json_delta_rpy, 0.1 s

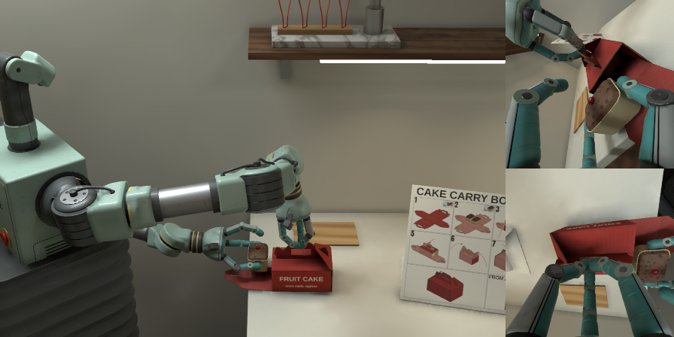R 594 -288 125, 12 -15 -98, -16 97 -17, 0, tips 0 -6 145, 7 2 144, -9 5 145. L 538 -179 78, 74 -66 -7, -60 -62 -50, 85, tips 0 54 147, 39 -22 146, -46 -28 146. Base. Camera -366 -1282 1102, 55 68 -48, 78 -63 0

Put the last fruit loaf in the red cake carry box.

{"right": {"grip": 0.04}, "left": {"position": {"x": -5.0, "y": -8.8, "z": -0.9}, "rotation": {"roll": 0.1, "pitch": 0.0, "yaw": -0.3}, "grip": 0.49, "thumb": {"thumb_x": 0.0, "thumb_y": -1.7, "thumb_z": 0.0}, "middle": {"middle_x": 0.9, "middle_y": 0.9, "middle_z": -0.2}}}
